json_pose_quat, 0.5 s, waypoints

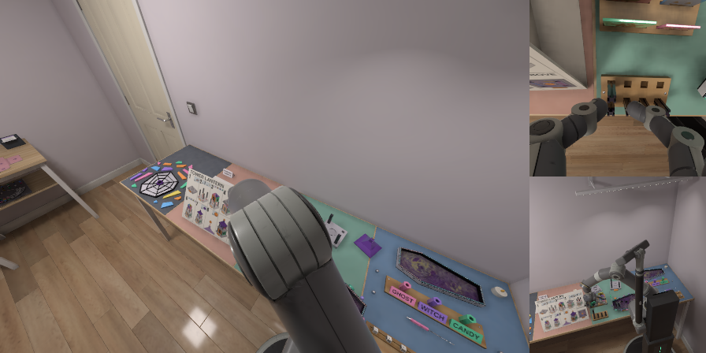R 309 472 144, 0 -6 -100, 0 -100 6, 23, tips 0 -25 176, 30 124 157, 0 22 178, -30 125 157. Base. Head 33 42. Camera 10 204 867, 62 41 -66, 55 -83 0
{"arm": {"position": [0.309, 0.472, 0.144], "rotation": [0.031, 1.000, 0.000, 0.001], "gripper": 0.023, "thumb": [0.000, -0.025, 0.176], "index": [0.030, 0.124, 0.157], "middle": [0.000, 0.022, 0.178], "ring": [-0.030, 0.125, 0.157]}, "base": [0.000, 0.000, 0.000], "head": [0.583, 0.726]}

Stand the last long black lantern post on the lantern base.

{"arm": {"position": [0.300, 0.478, 0.120], "rotation": [0.026, 1.000, 0.003, 0.000], "gripper": 0.024, "index": [0.030, 0.124, 0.158], "middle": [0.000, 0.022, 0.177], "ring": [-0.030, 0.125, 0.156]}}
